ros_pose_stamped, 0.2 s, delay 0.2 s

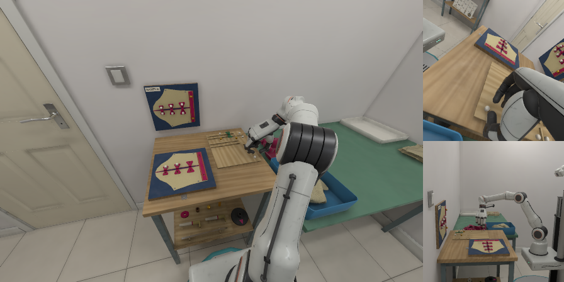R 534 -242 37, -1 0 -100, 15 99 0, 10, tips 24 44 155, 25 90 156, 9 62 105, -14 57 94, -30 55 84. Base. Head -14 37. Camera 26 135 553, 78 -19 -60, -24 -97 0
pose: {position: {x: 0.5344, y: -0.2422, z: 0.0374}, orientation: {x: -0.073, y: -0.997, z: 0.002, w: 0.003}}
gripper: {position: 0.0101}
thumb: {thumb_x: 0.0241, thumb_y: 0.0444, thumb_z: 0.1546}
index: {index_x: 0.0247, index_y: 0.0897, index_z: 0.1564}
middle: {middle_x: 0.0089, middle_y: 0.0619, middle_z: 0.1052}
ring: {ring_x: -0.0139, ring_y: 0.0568, ring_z: 0.0942}
little: {little_x: -0.0299, little_y: 0.0551, little_z: 0.0844}
base: {forward: 0.0000, left: 0.0000, turn_left: 0.000}
head: {pan: -0.238, tilt: 0.638}

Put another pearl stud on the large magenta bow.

pose: {position: {x: 0.5338, y: -0.2381, z: 0.0324}, orientation: {x: -0.073, y: -0.997, z: 0.002, w: 0.003}}
thumb: {thumb_x: 0.0242, thumb_y: 0.0443, thumb_z: 0.1546}
index: {index_x: 0.0249, index_y: 0.0896, index_z: 0.1562}
middle: {middle_x: 0.0088, middle_y: 0.0620, middle_z: 0.1054}
ring: {ring_x: -0.0140, ring_y: 0.0569, ring_z: 0.0941}
little: {little_x: -0.0299, little_y: 0.0556, little_z: 0.0842}
base: {forward: 0.0000, left: 0.0001, turn_left: 0.000}
